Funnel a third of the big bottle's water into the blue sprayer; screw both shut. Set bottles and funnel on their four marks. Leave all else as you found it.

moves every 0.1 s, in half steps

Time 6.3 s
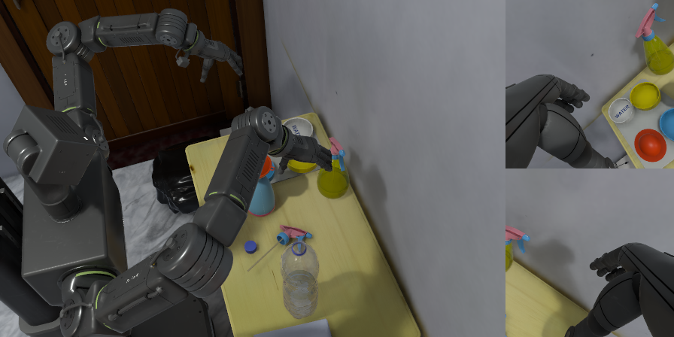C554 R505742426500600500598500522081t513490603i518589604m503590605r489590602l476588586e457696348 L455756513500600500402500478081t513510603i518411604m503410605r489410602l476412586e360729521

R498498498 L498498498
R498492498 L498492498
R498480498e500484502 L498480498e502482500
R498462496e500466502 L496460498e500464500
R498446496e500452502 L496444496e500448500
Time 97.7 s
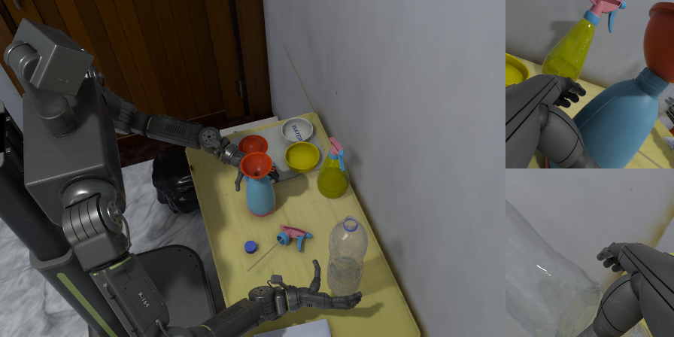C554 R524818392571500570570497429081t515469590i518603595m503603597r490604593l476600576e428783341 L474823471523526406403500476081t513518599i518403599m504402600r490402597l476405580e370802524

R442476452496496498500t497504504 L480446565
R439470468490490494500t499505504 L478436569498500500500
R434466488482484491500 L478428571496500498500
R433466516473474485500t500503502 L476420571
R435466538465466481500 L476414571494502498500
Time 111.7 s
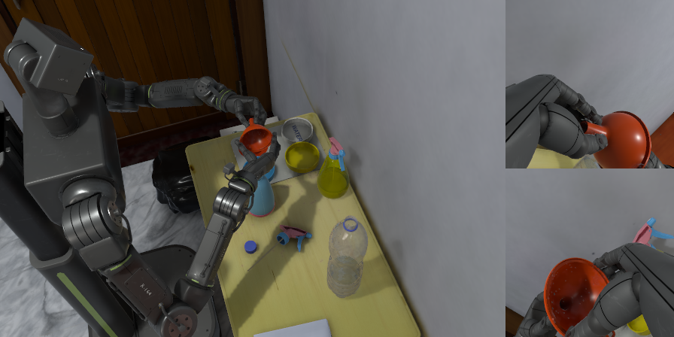C554 R477770468481505598598506519078t512490603i518587605m504575605r490577602l477578590e426798363 L475769481518496402403517481011t513474605i518451607m504449606r490449602l477447592e374795536

Rm500494500 Lt500498499i500504498m500502499r500506500l500505500
Lt500493498i499506498m500502499r500507500l500508500
Lt500489496i499509497m500503498
Lt500490497i499507498
hold
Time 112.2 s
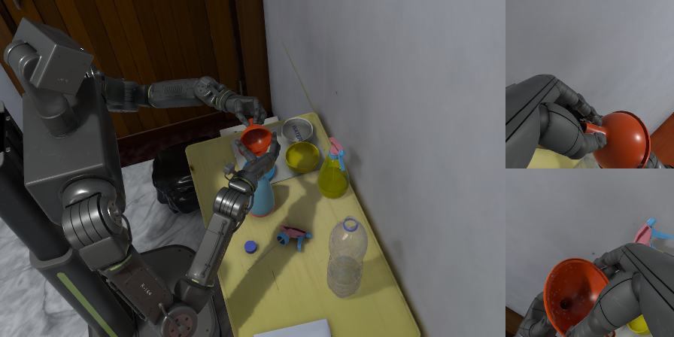C554 R477770468481505598598506519078t512490603i518587605m503575606r490577602l477578590e426798363 L475769481518496402403517481009t513472604i518453606m503449605r490457603l477455592e374795536

hold
Rt500505501i500499500m500497500 Li500507498
Rt500499500i500499500m500499500
Ri500501500m500501500r500501500l500501500
Rt500498499i500502500m500502500r500502500l500502499
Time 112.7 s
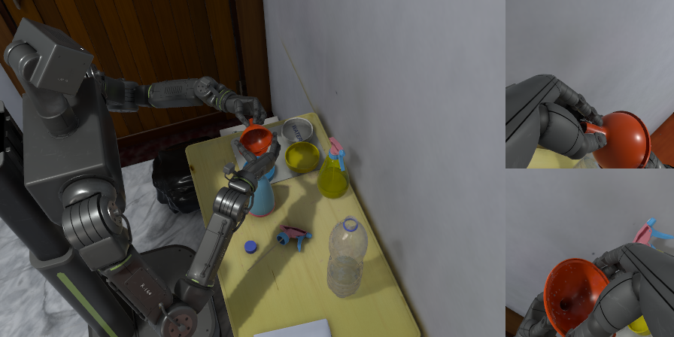C554 R477770468481505598598506519081t512488603i518588604m503576606r490577602l477579590e426799363 L475769481518496402403517482009t513472604i518453606m503449605r490457602l477455592e374795536

Rt500498499i500503499m500503500r500503500l500502499
Rt500497498i500502499m500503500r500504500l500503499
Rt500491495i500510495m500512500r500510500l499510495
Rt499490494i500512492m500520495r500517496l499515492
Rt499493496r500516495
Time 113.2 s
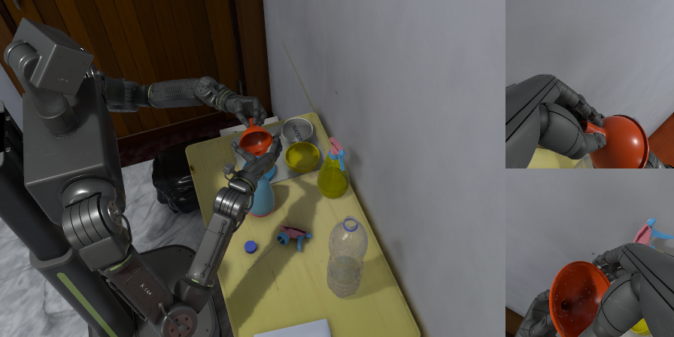C554 R477770468481505598598506519081t512479598i518597600m503591604r490591601l477589585e426799363 L475769481518496402403517482008t512472604i518454606m503449605r490457602l477455592e374795536

Rt501498499i500503497
Rt502502501i500499500
Rt502504502i500498502l500503497
Rl499503497
hold
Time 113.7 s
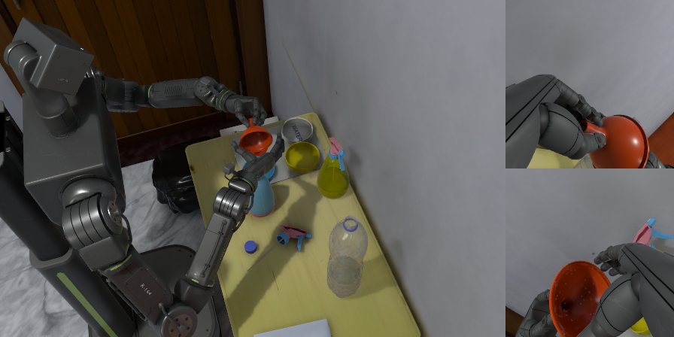C554 R477770468481505598598506519081t513482599i518598599m503598601r490598597l477592583e426799363 L475769481518496402403517482008t512472604i518454606m503449605r490457602l477455592e374795536

Rt499500500
Lt502491497i499505498m500504498
R498498496l499503497
R500498490
R503498478
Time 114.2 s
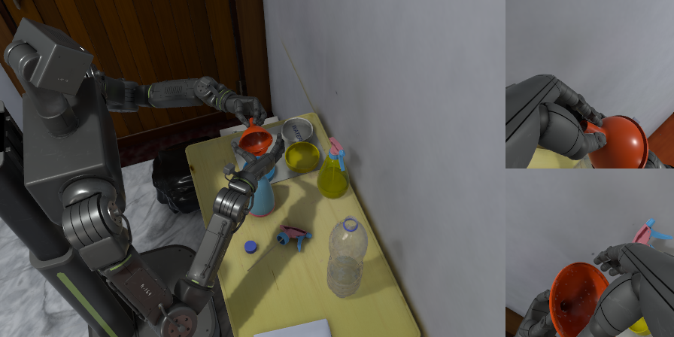C554 R478770467481505598598506519081t512482599i518597600m503598601r490598597l477593582e426798363 L475769481518496402403517482008t513472604i518453606m503449605r490457602l477455592e374795536

R505498466
R510504456494502504500 L498498502
R514512450484504507500 L498500508
R518524453470508511500 L495506518508500500500
R519536461455512514500 L493516528516502499500
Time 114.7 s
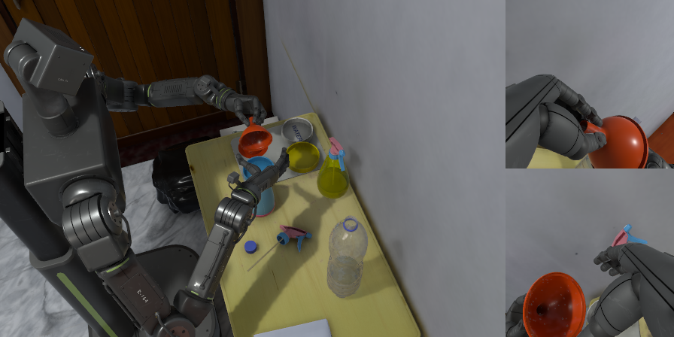C554 R481773458483515597598513515081t512482599i518597600m503598601r490598597l477593582e426794354 L474770483518498402403517482008t513472604i518453606m503449605r490457602l477455592e374794536

R519546471445514518500 L493528538530506499500
R519552477441516518500 L492540544544510500500e500464544
R521554479441516518500 L492550546556512498500e504452554
R521558479439518518500e555476520 L492556544562512498500e506450552
R521558479439518518500e567462516 L493558542564514498500
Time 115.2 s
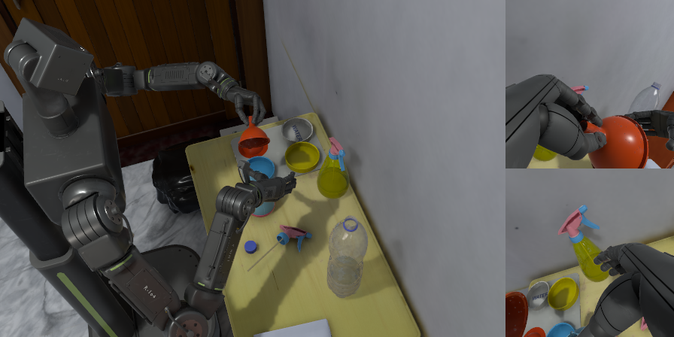C554 R485786452489553584595530494081t512482599i518597600m503598601r490598597l477593582e434790356 L473781492511533406403523496008t513472604i518453606m503449605r490457602l477455592e373787545

R519558479441518518500e574450513 L493558542564514498500
R519558481441516516500e590420503 L493558542566514500500
R517560481441516516500e612372498 L493558542566514498500
R517564479439516516500e624332506 L493560542566514498500
R519566471439518516500e617318530 L491562540564514498500
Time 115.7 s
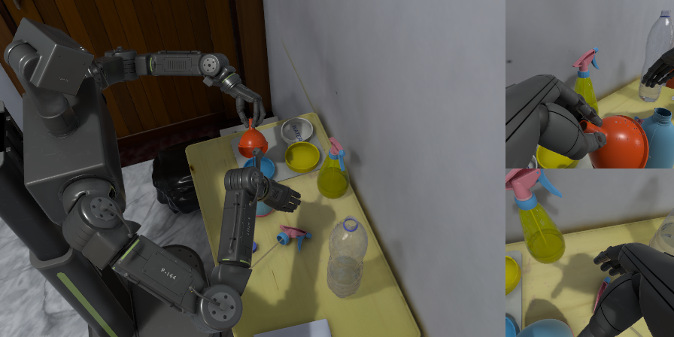C554 R489801448489582556589534468081t512482599i518597600m503598601r490598597l477593582e455770357 L472796502503573432404521518008t513472604i518453606m503449605r490457602l477455592e376778553

R519566467439520514500e596332559 L491560540562514500500
R519562467442520512500e575356587 L491558538560514500500
R517562469442520510500e556382606 L493558538560514498500
R515564471440520510500e542404628 L493560538562514498500
R513560472442520510500e527430639 L493558536560514498500
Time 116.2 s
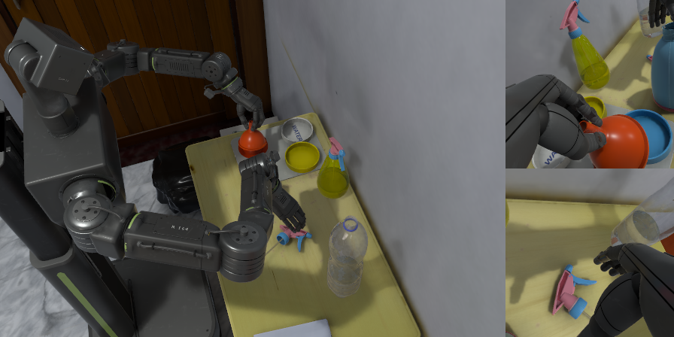C554 R493817441485597518579522442081t512482599i518597600m503598601r490598597l477593582e471740374 L470810512500596471407510535008t513472604i518453606m503449605r490457602l477455592e378774555

R511554474446520508500e513454633 L491556534556514498500
R507542480458516505500e504476612 L493546526548512498500
R503532484468512503500e497492584 L495532518534508499500
R500518490480506501500e496498550 L496518510522504499500
R500508494e497498526 L498508504510502500500
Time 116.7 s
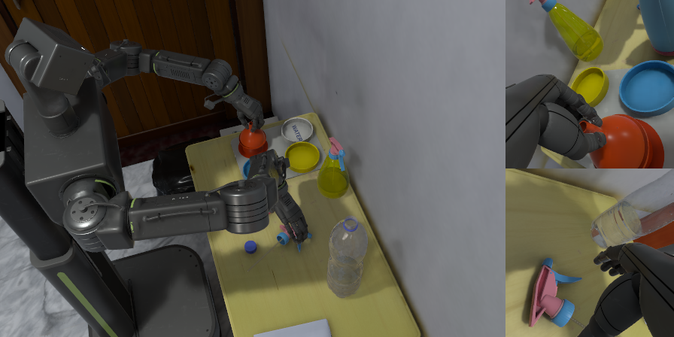C554 R494824436482598493571508431081t512482599i518597600m503598601r490598597l477593582e473734396 L469819519500600499410500543008t513472604i518453606m503449605r490457602l477455592e379774555

Lt500491498
hold
hold
hold
hold
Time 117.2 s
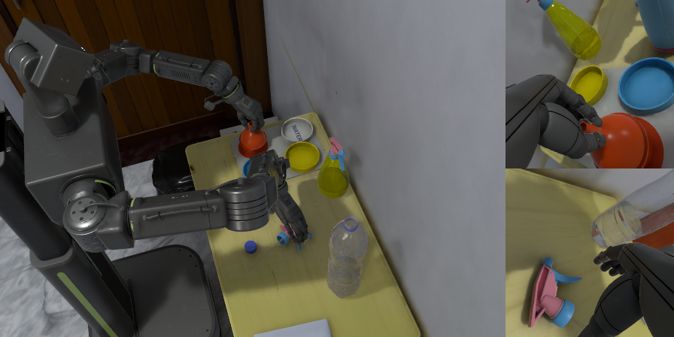C554 R494825436482598493572508431081t512482599i518597600m503598601r490598597l477593582e473734397 L469819519500600500410500543008t512472604i518454606m503449605r490457602l477455592e379774555

Ri500499500
Rt500502502i501498502m501499501r500493502l500501499
Rt500504503i501495503m501496502r499470502l501484507
Rt500507504i502493504m502493503r501440480l504455503
Rt500507503i501493503m502493503r502444464l505442481
